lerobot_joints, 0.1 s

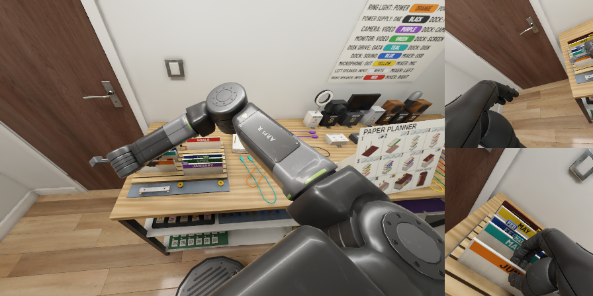R joints 97 2 -115 84 -128 84 -64, 554 7 96, 17 -8 -98, 89 -41 19, 9, tips 15 35 124, 24 59 126, 6 59 125, -10 40 66, -21 39 60. L joints 32 120 20 117 121 -86 33, 272 342 476, 0 0 -100, -100 0 0, 96, tips 15 12 123, 21 -106 124, 4 -106 125, -13 -107 122, -28 -104 102. Torso joints 305. Base. Head -30 44. Camera 78 -38 578, 60 -36 -71, -50 -87 2
{"right_j1.pos": 97.0, "right_j2.pos": 2.4, "right_j3.pos": -114.5, "right_j4.pos": 84.0, "right_j5.pos": -128.4, "right_j6.pos": 83.8, "right_j7.pos": -63.6, "right_grip.pos": 10, "right_thumb_x.pos": 15.0, "right_thumb_y.pos": 34.9, "right_thumb_z.pos": 124.4, "right_index_x.pos": 23.6, "right_index_y.pos": 59.4, "right_index_z.pos": 125.9, "right_middle_x.pos": 5.9, "right_middle_y.pos": 59.3, "right_middle_z.pos": 125.3, "right_ring_x.pos": -10.2, "right_ring_y.pos": 40.0, "right_ring_z.pos": 66.0, "right_little_x.pos": -21.4, "right_little_y.pos": 39.1, "right_little_z.pos": 59.6, "left_j1.pos": 31.5, "left_j2.pos": 119.8, "left_j3.pos": 20.0, "left_j4.pos": 116.6, "left_j5.pos": 121.3, "left_j6.pos": -86.4, "left_j7.pos": 32.7, "left_grip.pos": 100, "left_thumb_x.pos": 15.0, "left_thumb_y.pos": 12.0, "left_thumb_z.pos": 123.1, "left_index_x.pos": 21.1, "left_index_y.pos": -105.7, "left_index_z.pos": 124.2, "left_middle_x.pos": 4.0, "left_middle_y.pos": -106.2, "left_middle_z.pos": 125.3, "left_ring_x.pos": -12.6, "left_ring_y.pos": -106.9, "left_ring_z.pos": 121.5, "left_little_x.pos": -28.2, "left_little_y.pos": -104.4, "left_little_z.pos": 102.2, "t1.pos": 305.1, "forward.pos": 0.0, "left.pos": 0.0, "turn_left.pos": 0.0, "pan.pos": -29.7, "tilt.pos": 43.9}

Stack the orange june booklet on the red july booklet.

{"right_j1.pos": 97.0, "right_j2.pos": 2.5, "right_j3.pos": -114.5, "right_j4.pos": 84.0, "right_j5.pos": -128.4, "right_j6.pos": 83.8, "right_j7.pos": -63.6, "right_grip.pos": 10, "right_thumb_x.pos": 14.9, "right_thumb_y.pos": 36.3, "right_thumb_z.pos": 124.4, "right_index_x.pos": 23.6, "right_index_y.pos": 57.4, "right_index_z.pos": 125.4, "right_middle_x.pos": 5.9, "right_middle_y.pos": 57.8, "right_middle_z.pos": 125.3, "right_ring_x.pos": -10.2, "right_ring_y.pos": 39.9, "right_ring_z.pos": 66.0, "right_little_x.pos": -20.9, "right_little_y.pos": 39.1, "right_little_z.pos": 59.0, "left_j1.pos": 31.5, "left_j2.pos": 119.8, "left_j3.pos": 20.0, "left_j4.pos": 116.6, "left_j5.pos": 121.3, "left_j6.pos": -86.4, "left_j7.pos": 32.7, "left_grip.pos": 100, "left_thumb_x.pos": 15.0, "left_thumb_y.pos": 12.0, "left_thumb_z.pos": 123.1, "left_index_x.pos": 21.1, "left_index_y.pos": -105.6, "left_index_z.pos": 124.2, "left_middle_x.pos": 4.0, "left_middle_y.pos": -106.2, "left_middle_z.pos": 125.3, "left_ring_x.pos": -12.6, "left_ring_y.pos": -106.9, "left_ring_z.pos": 121.5, "left_little_x.pos": -28.2, "left_little_y.pos": -104.4, "left_little_z.pos": 102.2, "t1.pos": 305.1, "forward.pos": -0.1, "left.pos": -0.2, "turn_left.pos": 0.0, "pan.pos": -29.8, "tilt.pos": 43.9}
